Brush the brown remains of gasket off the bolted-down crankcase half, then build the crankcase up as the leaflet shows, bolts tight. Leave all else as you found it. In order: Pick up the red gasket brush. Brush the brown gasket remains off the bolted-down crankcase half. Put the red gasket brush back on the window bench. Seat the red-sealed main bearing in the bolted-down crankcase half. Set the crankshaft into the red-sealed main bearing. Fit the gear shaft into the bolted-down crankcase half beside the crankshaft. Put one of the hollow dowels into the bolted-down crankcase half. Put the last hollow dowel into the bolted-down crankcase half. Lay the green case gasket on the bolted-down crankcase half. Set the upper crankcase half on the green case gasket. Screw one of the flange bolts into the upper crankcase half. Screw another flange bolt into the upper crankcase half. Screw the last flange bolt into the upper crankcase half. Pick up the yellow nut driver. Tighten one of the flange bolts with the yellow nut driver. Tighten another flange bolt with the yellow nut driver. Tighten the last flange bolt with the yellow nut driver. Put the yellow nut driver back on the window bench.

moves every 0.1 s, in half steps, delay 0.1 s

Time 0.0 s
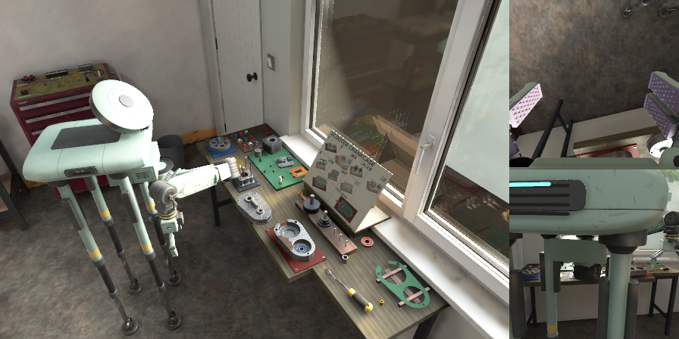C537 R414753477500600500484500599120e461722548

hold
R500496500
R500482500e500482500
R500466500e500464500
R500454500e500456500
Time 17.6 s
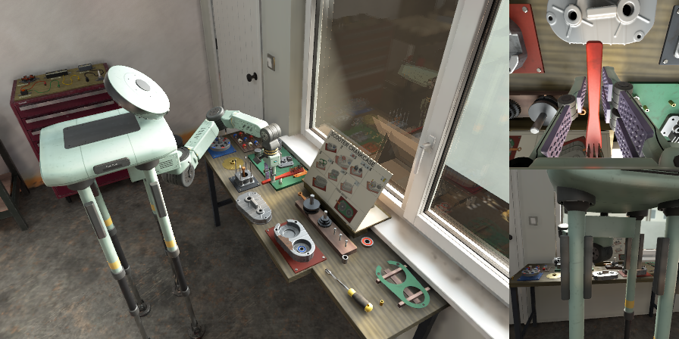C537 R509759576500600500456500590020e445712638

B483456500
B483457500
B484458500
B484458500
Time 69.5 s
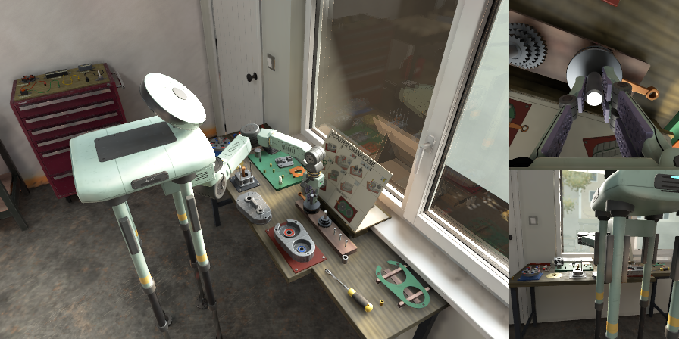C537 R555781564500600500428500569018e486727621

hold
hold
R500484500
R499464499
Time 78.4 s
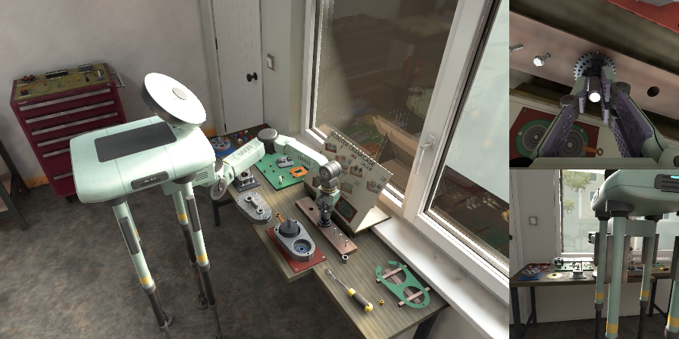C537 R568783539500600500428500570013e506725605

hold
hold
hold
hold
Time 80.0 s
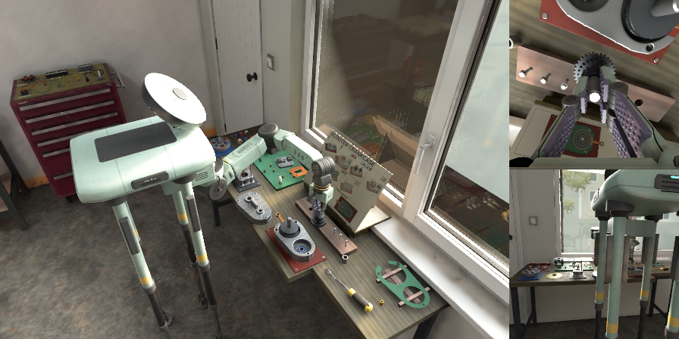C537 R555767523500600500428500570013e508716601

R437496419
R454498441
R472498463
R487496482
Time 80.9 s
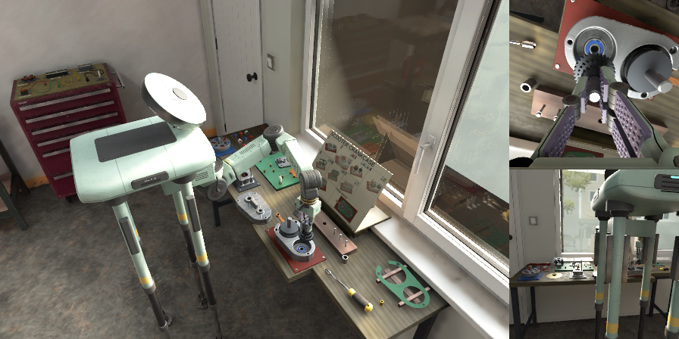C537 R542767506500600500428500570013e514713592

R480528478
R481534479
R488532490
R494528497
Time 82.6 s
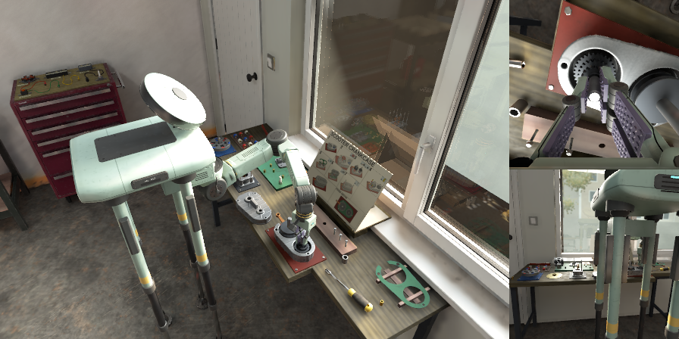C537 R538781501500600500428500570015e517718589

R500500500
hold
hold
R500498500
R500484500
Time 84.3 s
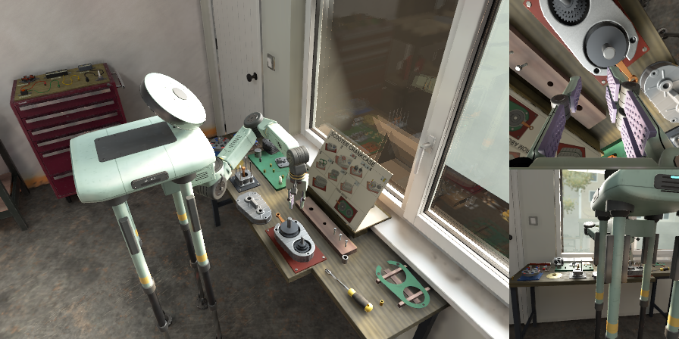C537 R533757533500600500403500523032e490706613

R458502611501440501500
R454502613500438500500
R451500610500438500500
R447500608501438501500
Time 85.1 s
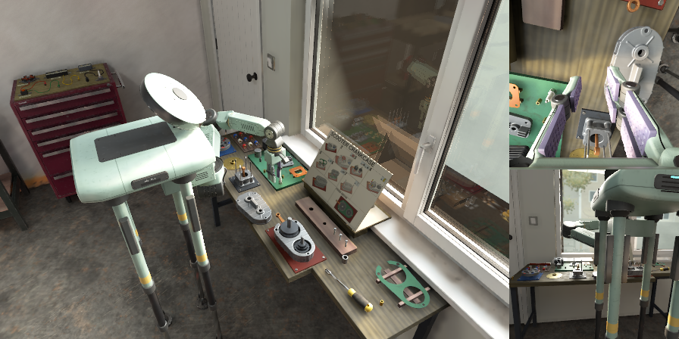C537 R511757582501600500424500435032e435709628

R439500602501440501500
R436500605501438501500
R436500599501440501500
R436500599501440501500
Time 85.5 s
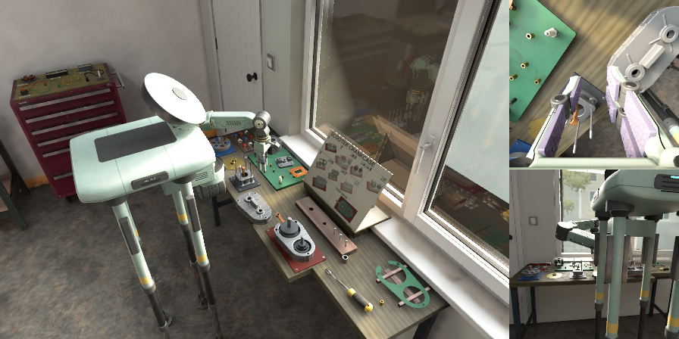C537 R498757605500600500463500407032e410712623

R435500600501438501500
R433500599500440500500
R432500597501440501500
R432500597501440501500
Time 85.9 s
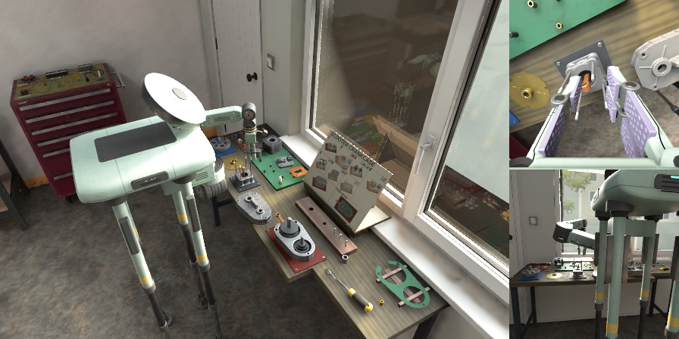C537 R483757627500600499509499400032e394713616

R431500596501440501500
R429500597503440500500
R428500599503438500500
R429500597501438501500
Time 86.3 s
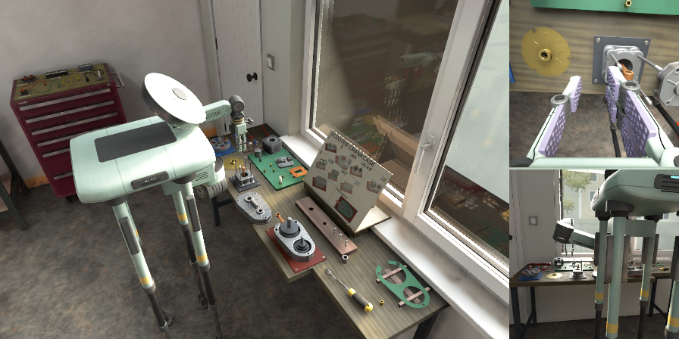C537 R467757648500600499553499415032e387712610

R431500596501440501500
R429500597501440501500
R431500596501440501500
R429500597501440501500
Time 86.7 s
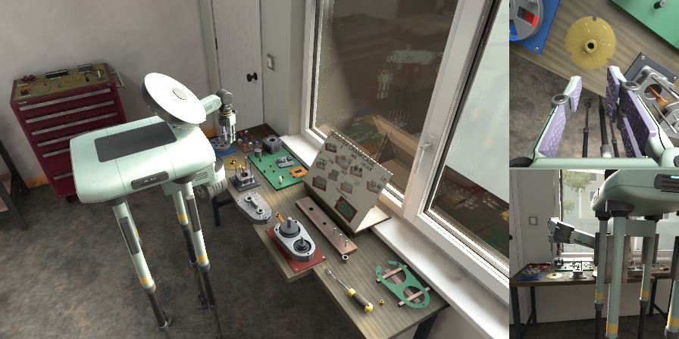C537 R451757669501600499586499449032e386711609

R429500597503440500500
R429500597504440502500
R431500593503440503500
R435500589501444501500
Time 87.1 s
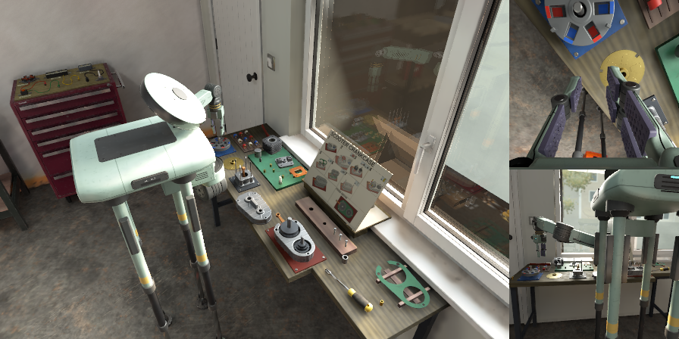C537 R434757690501600499600499492032e391712613

R444500581501450501500
R461500561503464503500
R477500537504478502500
R491500519503490500500
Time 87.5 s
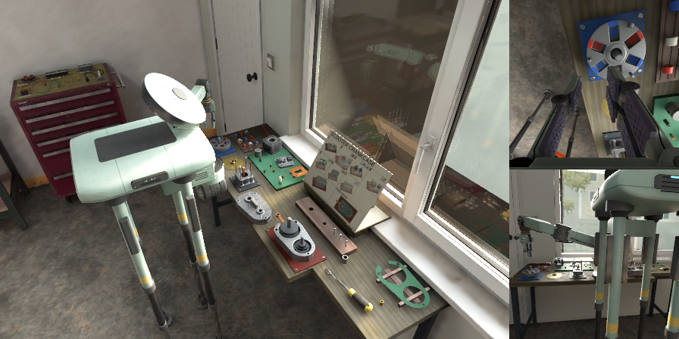C537 R421757707500600499595500530032e403713621

hold
R504500502501500501500
hold
hold
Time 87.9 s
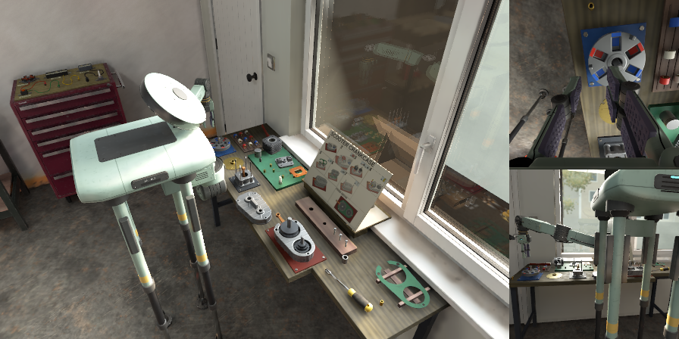C537 R420757709500600500594500534032e405714622

hold
hold
B500502500
B500509500
B500518500
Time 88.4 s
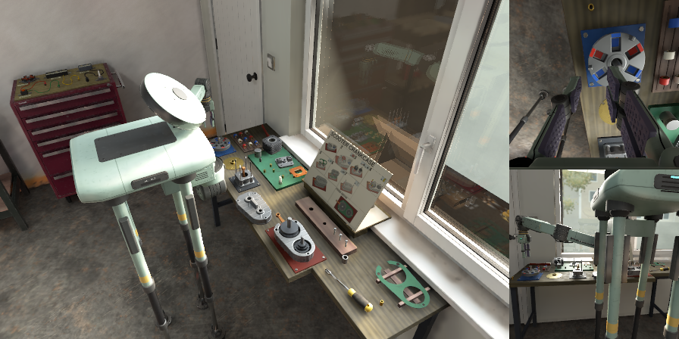C537 R420757710500600500594500534032e405713622

B500526499
B500531499
B500534499
B500535500
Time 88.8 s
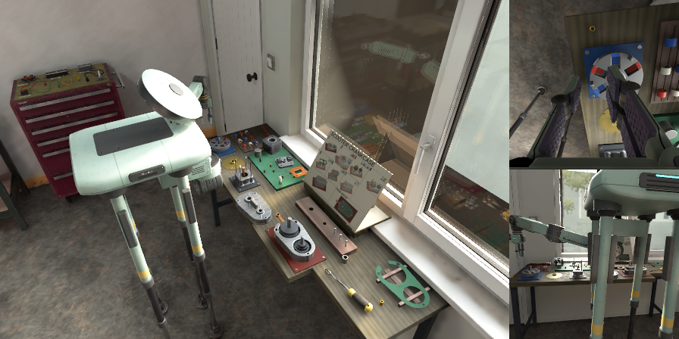C537 R415757720500600500594500534032e400713631

B500532500
B500527499
B500519499
B500510500
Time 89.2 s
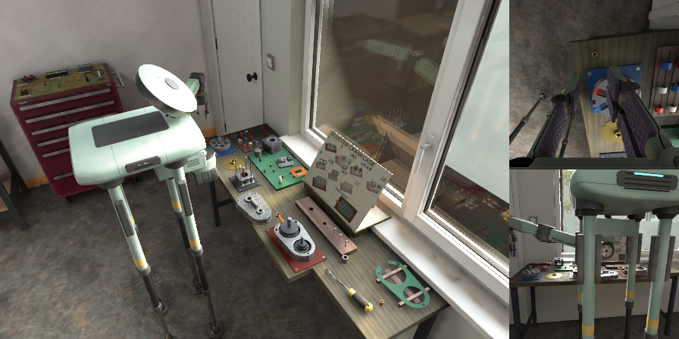C537 R409757732500600500594500534032e394713644

hold
hold
hold
hold
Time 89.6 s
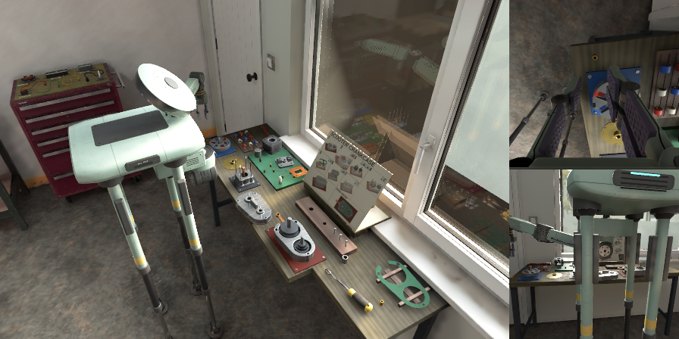C537 R409757733500600500594500534032e393713646

hold
hold
R500512500
R500528500
R500548500
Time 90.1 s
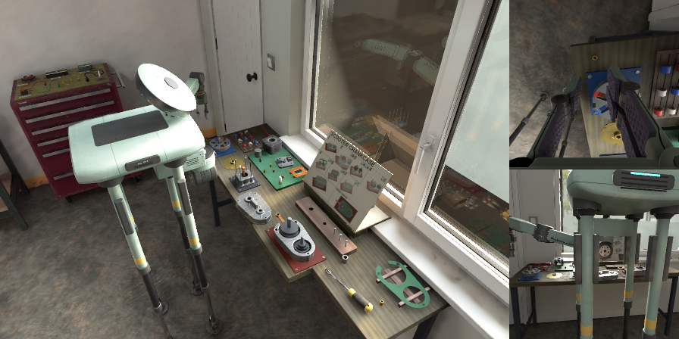C537 R409758733500600500594500534032e393714646

R500566500
R501584501
R501594501
R500592500
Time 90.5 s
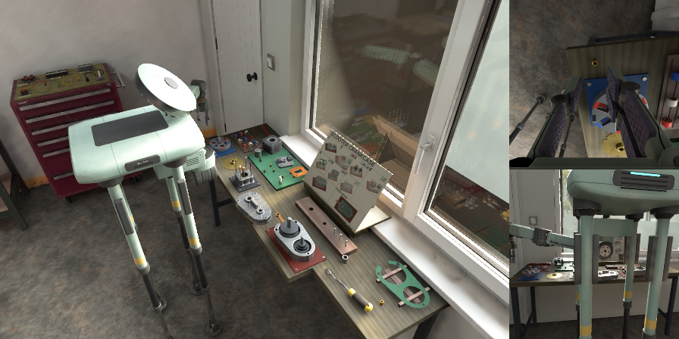C537 R409772734500600500594500534032e389720646

R500574500
R500552500
R500534500
R500516500
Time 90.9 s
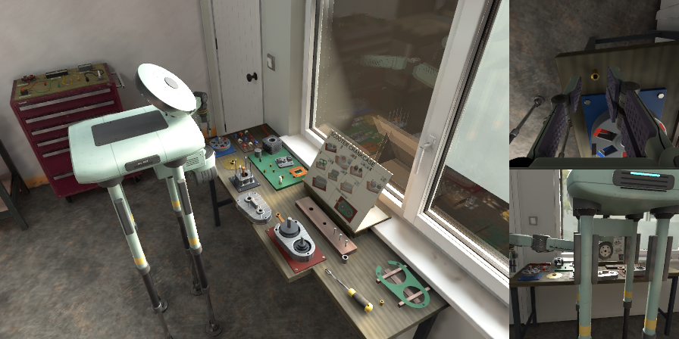C537 R409789734500600500594500534032e387728646

R500504500
hold
hold
R501508499500500500492
R503516494
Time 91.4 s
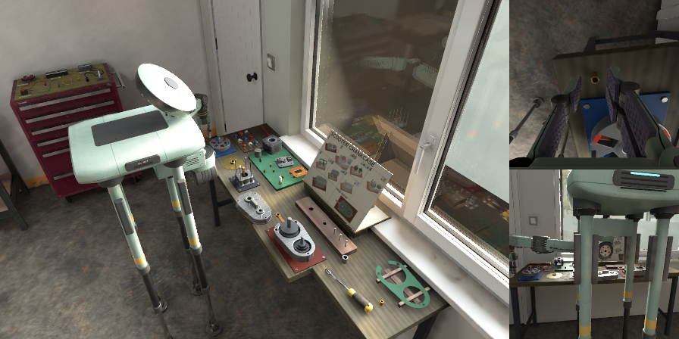C537 R409791734500600500594500534032e386729646

R502520496
R500520497
R501520499
R500518500
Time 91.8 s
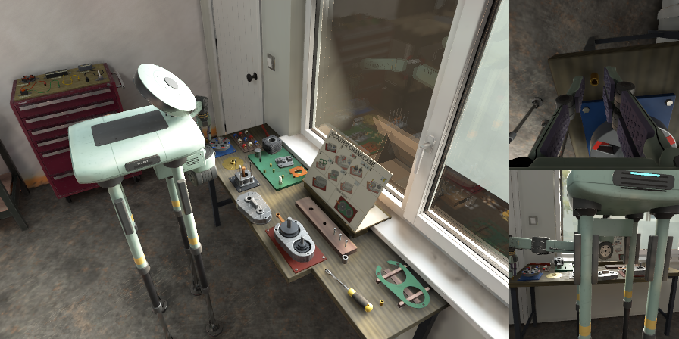C537 R409794733500600500594500534024e386731645

R500510500
hold
R500500500
R499500501500500500476
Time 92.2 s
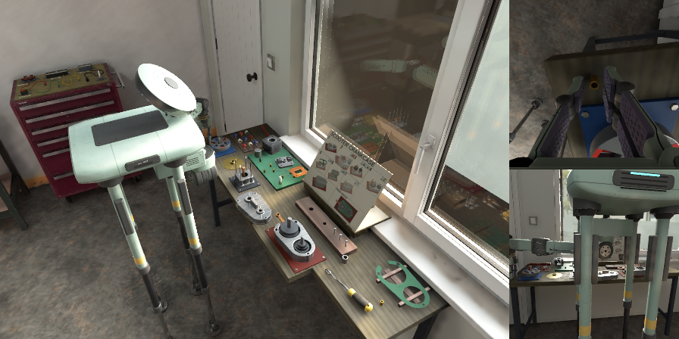C537 R409797733500600500594500534024e385732645

hold
hold
hold
hold
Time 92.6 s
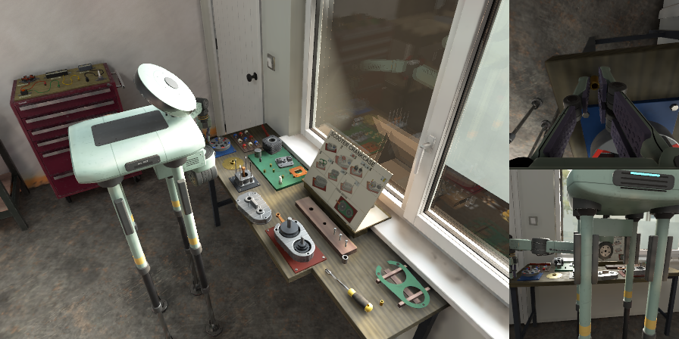C537 R409797733500600500594500534010e386732646

hold
hold
hold
hold
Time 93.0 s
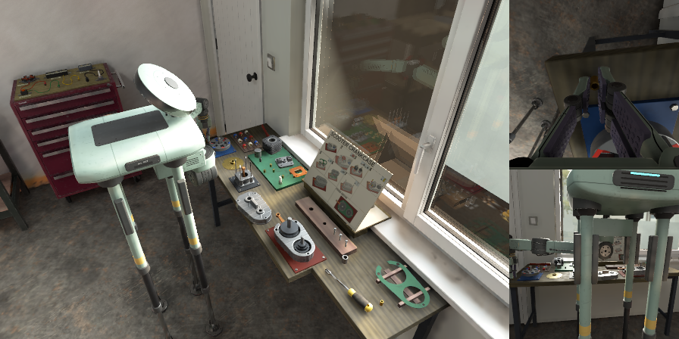C537 R409797733500600500594500534010e386732646

hold
R500484500
R500466500
R500444500
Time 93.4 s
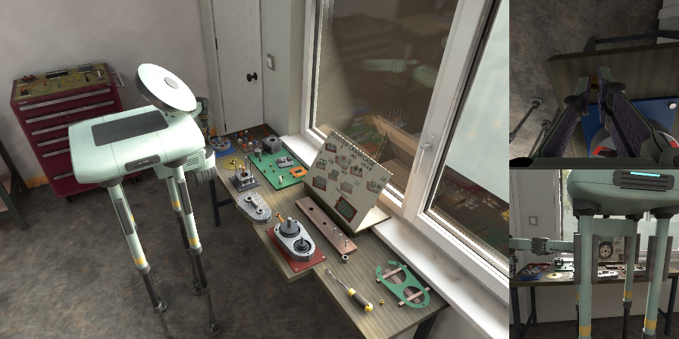C537 R409795733500600500594500534009e386731645

R500428500
R503416500
R501416499
R500416497
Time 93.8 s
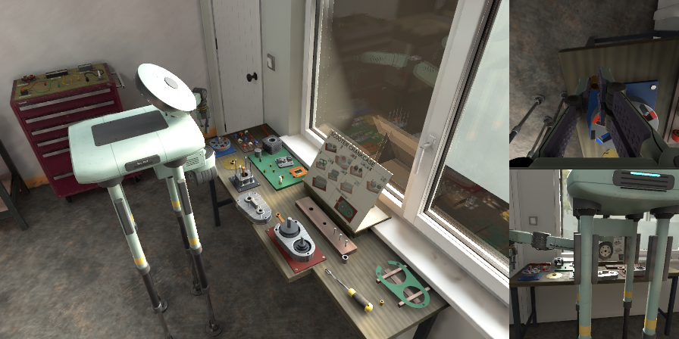C537 R409779733500600500594500534009e387724645

R503416494
R512424484500502500500
R526434466500504500500
R542452437499506501500
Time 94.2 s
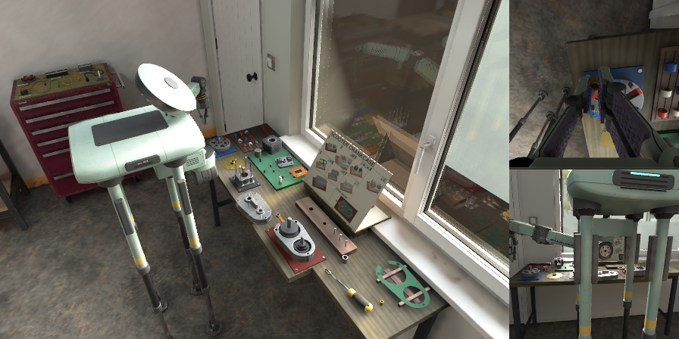C537 R411761730500600501594500533009e388715644

R556474413497506500500
R567488401499508499500
R571498400499508499500
R572502398497508500500
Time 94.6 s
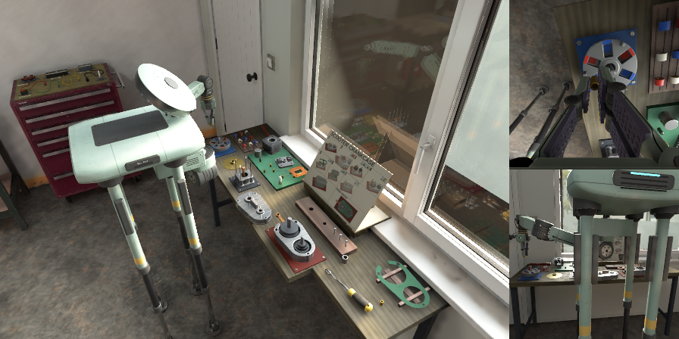C537 R424755711499600501596500528009e379709636

R574500397496508498500
R575500396497508497500
R577502397499508499500
R575502399499508499500e499494496
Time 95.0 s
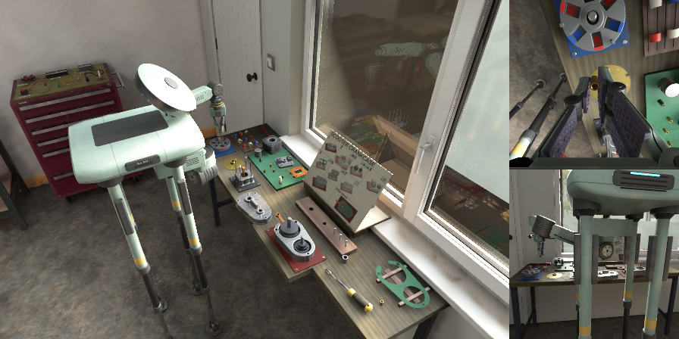C537 R440756689499600501598500522009e373705629

R578502399499508499500e504512510
R577500400496508498500e510520520
R578500399496508498500e522504521
R577500400499508499500e529490520
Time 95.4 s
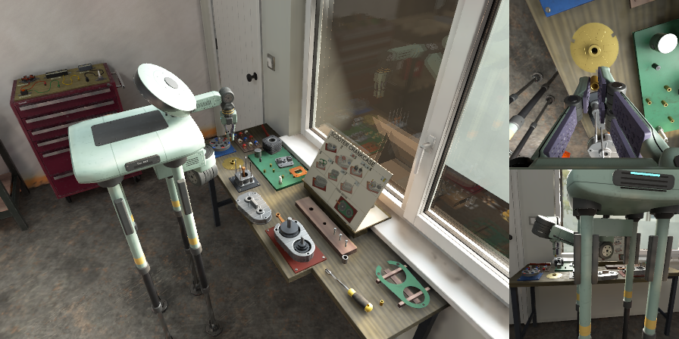C537 R457756666500600500599500516009e374705630

R577500400499510499500
R577502400499508499500e548504538
R577502397499508499500e560512545
R577500397499508499500e572496540
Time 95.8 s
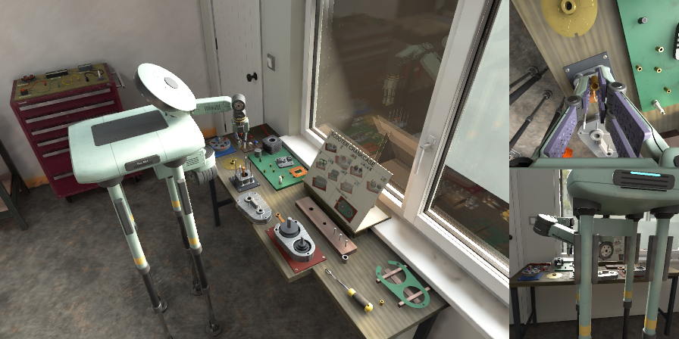C537 R474756644500600501600500509009e382703636

R572500398497508500500e583502543
R573500396497508500500e591502544
R574500394499510499500e607502540
R571498391499510499500e616500532
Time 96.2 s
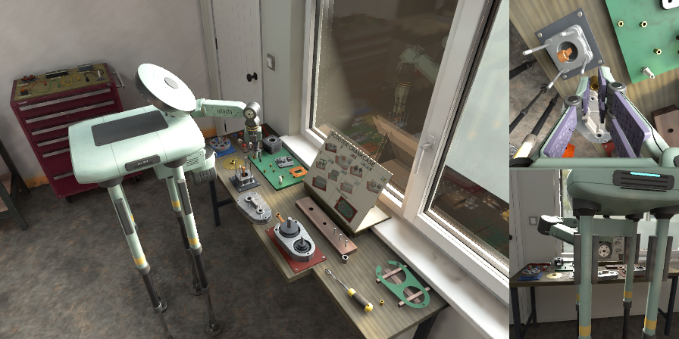C537 R490756622499600501600501503009e400703645

R567500393499508499500e625508527
R566500394499508499500e631506516
R566500394499508499500e633496500
R564500390499508499500e641504491
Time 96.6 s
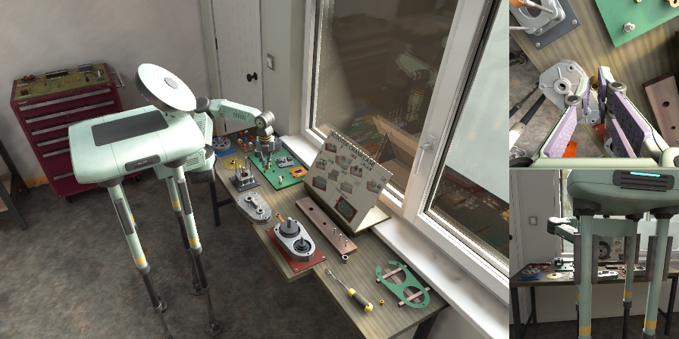C537 R504756598499600501600501496009e428703651

R562500387499508499500e637498475
R559500387499508499500e631494462
R556500386499508499500e632508455
R555500385499508499500e624504443
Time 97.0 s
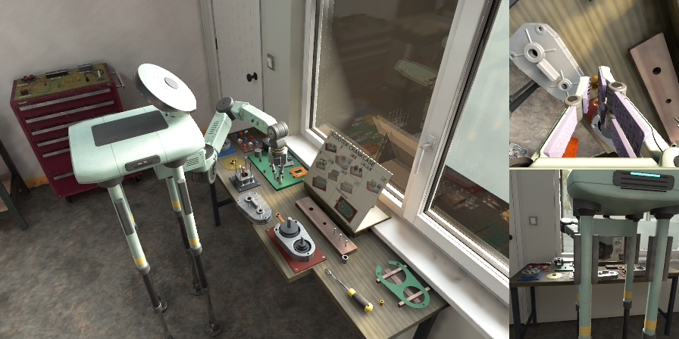C537 R517756573499600501599501490009e458702645

R553502386499508499500e606488430
R550502386499508499500e598488421
R548508386499508499500e604520421
R541530406497506497500e586540434
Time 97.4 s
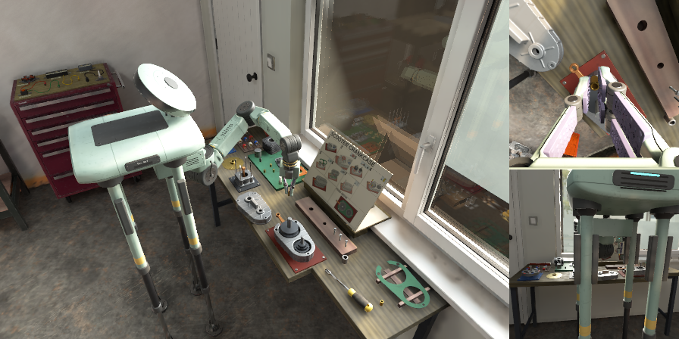C537 R528756548499600501599501484009e484701629

R532556428499506499500
R520572457499504499500
R511580479
R504566496
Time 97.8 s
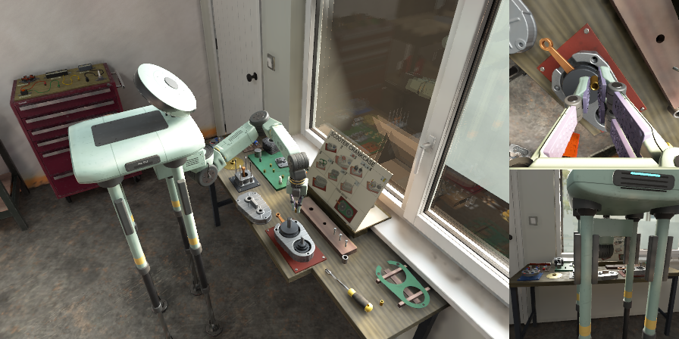C537 R534769534500600501598501480009e499708617

R501542501
R500522503
hold
hold
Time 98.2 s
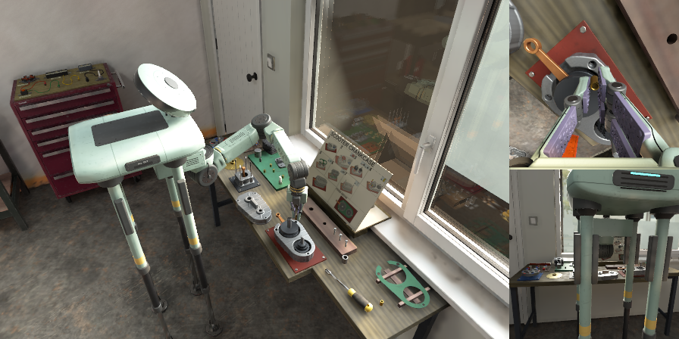C537 R534777534500600500598500480009e501712618

hold
R500508508
R498520515
R498528515
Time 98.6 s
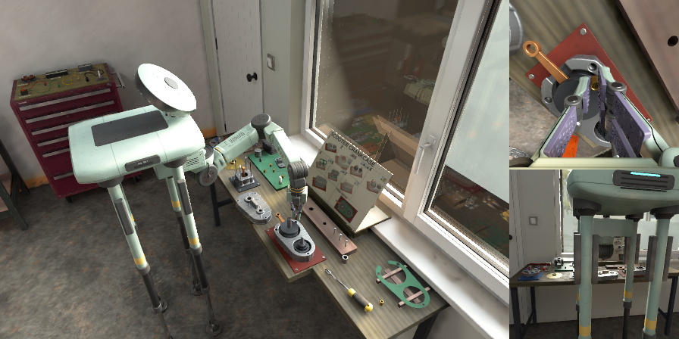C537 R534778535500600500598500480009e500713618

R498528510
R498522504
R499516501e503516503
R500512500e503514503
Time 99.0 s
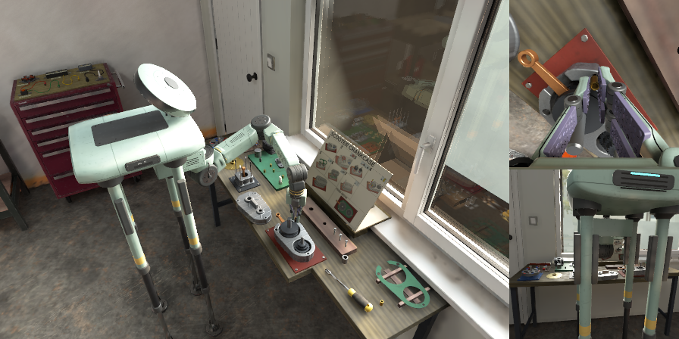C537 R534784537500600500598500480009e500715620

R500510500
R500510500
hold
hold
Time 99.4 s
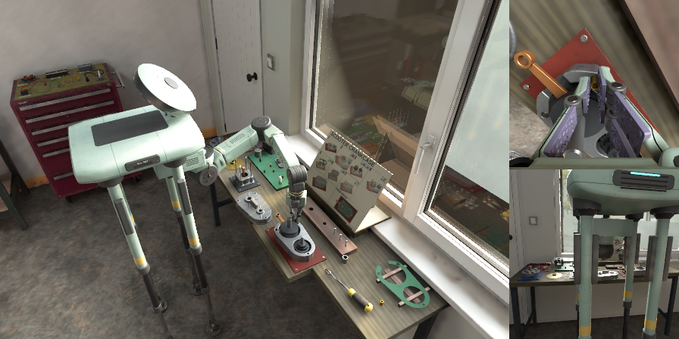C537 R534785537500600500598500480009e500717621

R500512500
R500518500
R500520500
R500522500
hold
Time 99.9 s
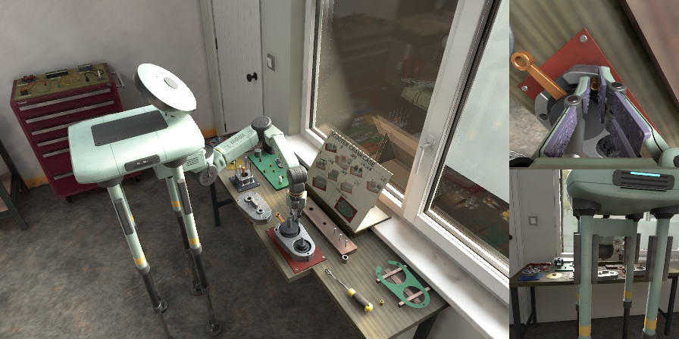C537 R534786537500600500598500480009e500718621

R499518501
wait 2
R500512500
R500506500
R500502500
R500496500
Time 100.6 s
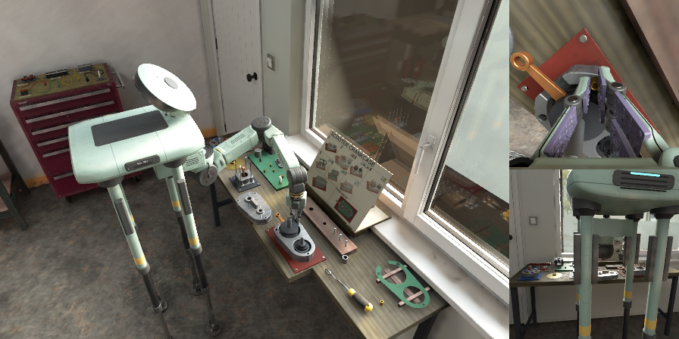C537 R534787537500600500598500480009e500718621

hold
hold
R500500500
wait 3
R500500500500500500510
R500500500500500500508
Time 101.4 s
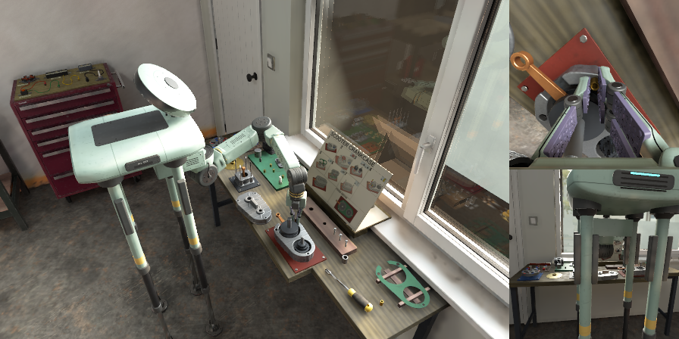C537 R534787537500600500598500480009e500717621

hold
hold
R500494500
R500478500
